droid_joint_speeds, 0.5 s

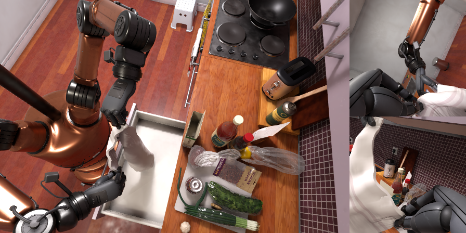R joints -43 38 -21 65 -128 -72 143, 428 179 1248, -47 40 -79, 47 87 16, 0, tips 13 34 106, 18 45 106, 3 41 107, -10 38 102. L joints -38 -18 -29 81 11 73 -62, 354 251 1374, 39 -16 -91, -49 80 -35, 0, tips 17 -32 105, 14 -44 106, 5 -38 53, -9 -36 47. Torso joints 94. Camera 549 261 1833, -29 24 -93, 52 85 6

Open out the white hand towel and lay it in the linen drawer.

[-0.11, -0.10, -0.10, 0.01, -0.08, 0.28, 0.01, 1.00, 0.000, 0.000, 0.000, 0.000, 0.000, 0.000, 0.000, 0.000, 0.000, 0.000, 0.000, 0.000, 0.35, -0.08, 0.38, 0.17, -0.37, -0.34, 0.70, 1.00, 0.000, 0.000, 0.000, 0.000, 0.000, 0.000, 0.000, 0.000, 0.000, 0.000, 0.000, 0.000, 0.000]
